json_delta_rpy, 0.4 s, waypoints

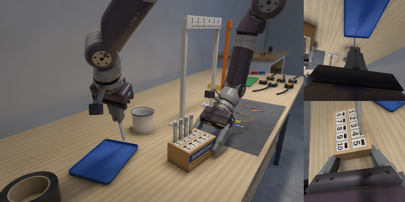R 429 28 28, 20 74 -65, 96 -27 -2, 82. L 629 192 139, 23 -42 -88, 97 20 16, 4. Camera 254 601 370, 51 -80 -32, -85 -53 -2

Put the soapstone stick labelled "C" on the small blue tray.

{"right": {"position": {"x": 0.1, "y": -0.1, "z": 0.1}, "rotation": {"roll": 0.0, "pitch": -0.1, "yaw": 0.0}, "grip": 0.81}, "left": {"position": {"x": -2.0, "y": 57.0, "z": -62.3}, "rotation": {"roll": 12.5, "pitch": 2.2, "yaw": 2.3}, "grip": 0.00}}
